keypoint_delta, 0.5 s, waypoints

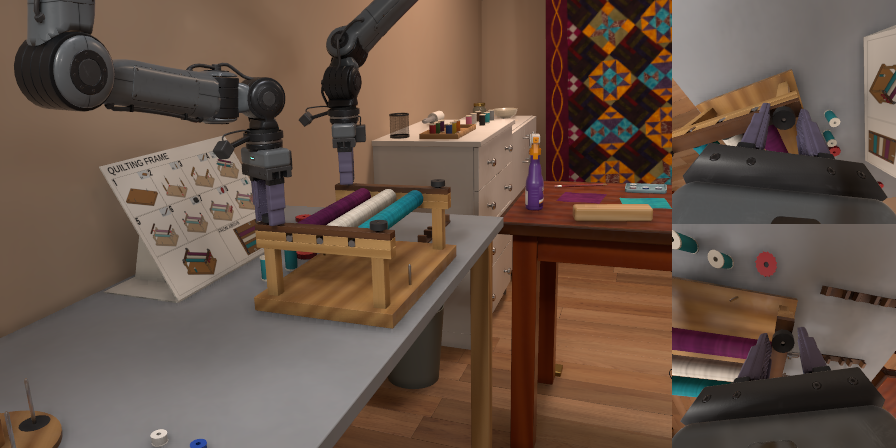R 8 284 1453, 0 100 0, 8 0 100, 39. L -136 286 1144, -1 100 -1, -57 0 82, 39. Base. Camera 1262, -2 26 97, 100 6 0

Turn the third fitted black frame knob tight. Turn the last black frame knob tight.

R500500500501500538499500460 L500501500524499469476499530 B500500500
